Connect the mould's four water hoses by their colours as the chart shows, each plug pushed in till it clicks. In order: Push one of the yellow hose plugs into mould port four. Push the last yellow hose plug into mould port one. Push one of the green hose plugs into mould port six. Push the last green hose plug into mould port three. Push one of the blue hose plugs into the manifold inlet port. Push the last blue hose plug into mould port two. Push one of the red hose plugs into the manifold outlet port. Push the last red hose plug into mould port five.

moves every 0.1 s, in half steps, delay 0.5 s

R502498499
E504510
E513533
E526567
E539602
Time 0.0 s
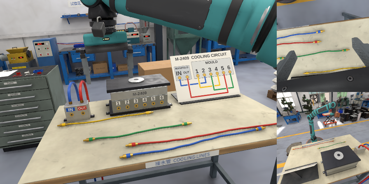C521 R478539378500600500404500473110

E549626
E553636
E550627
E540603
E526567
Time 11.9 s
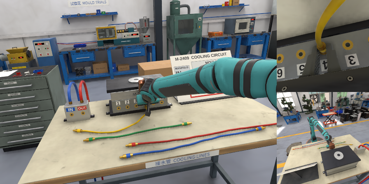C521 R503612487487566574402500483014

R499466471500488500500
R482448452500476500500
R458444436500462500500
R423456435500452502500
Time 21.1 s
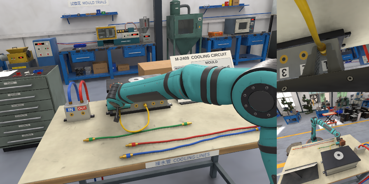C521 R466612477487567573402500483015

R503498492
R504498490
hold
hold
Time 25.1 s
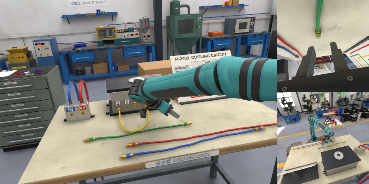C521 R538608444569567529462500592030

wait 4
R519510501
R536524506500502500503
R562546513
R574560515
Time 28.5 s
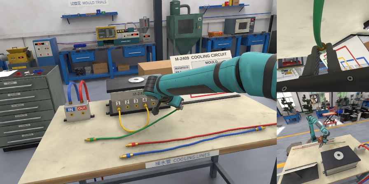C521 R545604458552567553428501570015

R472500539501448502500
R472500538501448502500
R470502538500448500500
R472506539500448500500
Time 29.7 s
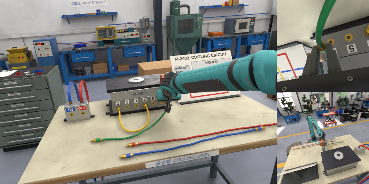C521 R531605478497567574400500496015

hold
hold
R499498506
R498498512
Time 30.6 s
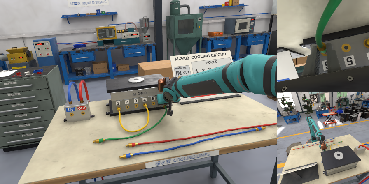C521 R528612485487567573402500482015

R495498528
hold
R497498518
R500498502
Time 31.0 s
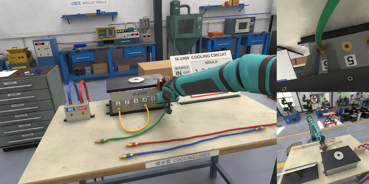C521 R528612488487567573402500482015

R501498492
R502498490
hold
hold
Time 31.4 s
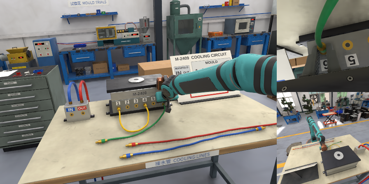C521 R527612491487568572402500483015

hold
R503496492498500500516
hold
hold
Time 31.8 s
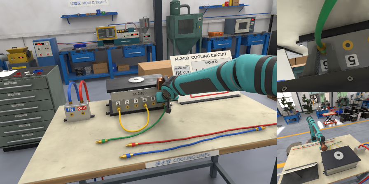C521 R527612491487567573402500482015

hold
R499492492500498500500
R502476480500492500500
R495458460500482500500
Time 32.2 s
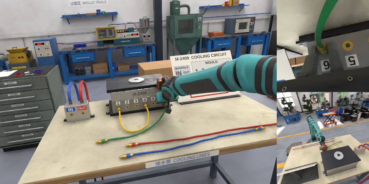C521 R528612490487567573402500482030

R481444437500470500500
R459448424500460500500
R437464416500452500500
R421484419499448502500
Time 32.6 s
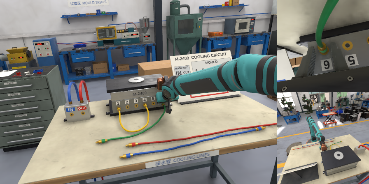C521 R528612489487567573402500482031

R411498421499446502500
R407502421501446503500
R403504419501446503500
R403504418499446502500
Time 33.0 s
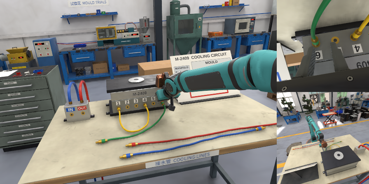C521 R524605480476567570406500467031

R403504419499446502500
R404504418500446500500
R404506418500446500500
R406506418498446501500
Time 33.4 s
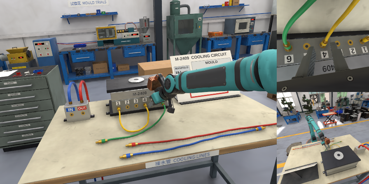C521 R511604468457567561418500442031

R406506418498446501500
R408504419498444501500
R409504417499444503500
R410504418499446503500
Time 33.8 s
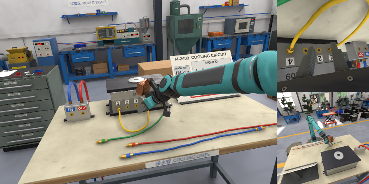C521 R496605456442567547438501422031

R415506418498448501500
R423506426498454501500
R440504441498462500500
R460502460498474500500
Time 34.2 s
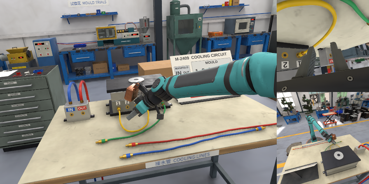C521 R479606442431567526466501406031

hold
R491500491500492500500
hold
hold
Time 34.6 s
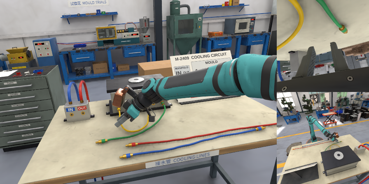C521 R467607431426567507490500400031

R502496498
hold
hold
hold
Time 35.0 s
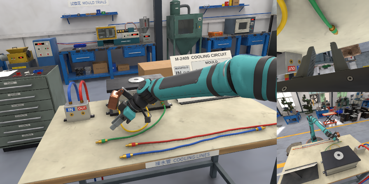C521 R464608428426567502497500400031

R504496498
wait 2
R494504492
R482514487500500500503
R463528475
R449540467
R445548464
R451554467
R465550477
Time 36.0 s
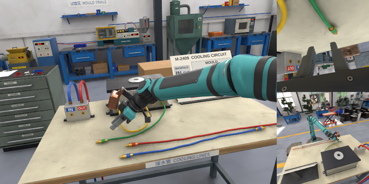C521 R464608428426567502497500400031

R482540487500500502503
R492524492
hold
hold
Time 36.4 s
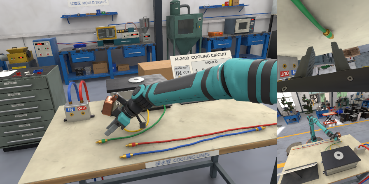C521 R457613424426567502497500400034

R502498500500500500464
hold
hold
hold
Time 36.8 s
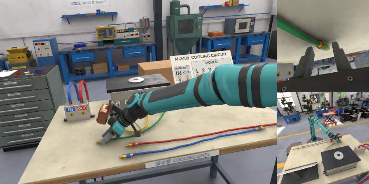C521 R452621421426567502497500400037

hold
hold
R506480504500506500500
R512460512500512500500
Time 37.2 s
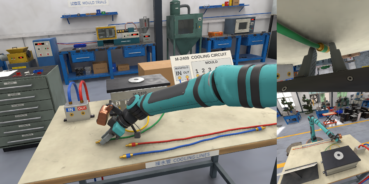C521 R452621421426567502497500400017

R523428527500522500500
R532406540500530500500
R540404555500540500500
R548418563502546500500
R552442568502550500500
R553462570502552501500
